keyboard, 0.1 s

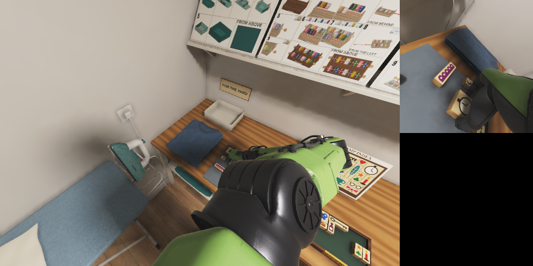R 212 778 441, 14 98 12, -77 3 63, 32, tips 15 14 125, 15 78 126, 7 44 72, -10 40 64. Base. Head -52 49. Camera 828, 0 75 66, 100 0 0

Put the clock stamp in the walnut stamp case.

> a2 r11 w2 k1 e1 l2 x4
